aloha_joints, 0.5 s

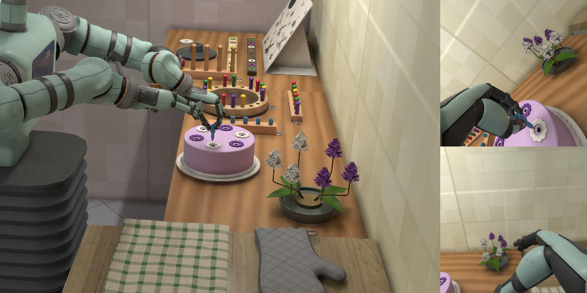R joints 32 101 -13 140 -136 47 -77, 441 -214 284, 34 69 -64, 93 -34 12, 81, tips 13 -10 103, 18 89 104, 3 90 105. L joints 69 33 -56 114 75 -139 135, 507 57 142, 22 7 -97, -96 -17 -23, 5, tips 13 -31 104, 20 -48 105, 5 -47 105. Torso joints 262. Base. Camera 596 -1657 857, -4 91 -41, 100 6 4
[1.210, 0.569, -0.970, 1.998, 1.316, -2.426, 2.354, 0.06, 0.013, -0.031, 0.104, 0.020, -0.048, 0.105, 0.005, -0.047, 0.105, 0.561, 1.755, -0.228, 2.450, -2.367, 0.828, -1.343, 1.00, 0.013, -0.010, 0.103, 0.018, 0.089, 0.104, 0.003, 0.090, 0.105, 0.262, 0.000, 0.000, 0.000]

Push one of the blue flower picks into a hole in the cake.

[1.203, 0.561, -0.980, 1.990, 1.286, -2.401, 2.336, 0.00, 0.013, -0.041, 0.100, 0.019, -0.044, 0.103, 0.005, -0.042, 0.103, 0.561, 1.755, -0.228, 2.449, -2.366, 0.826, -1.343, 1.00, 0.013, -0.010, 0.103, 0.018, 0.089, 0.104, 0.003, 0.090, 0.105, 0.262, 0.000, 0.000, 0.000]
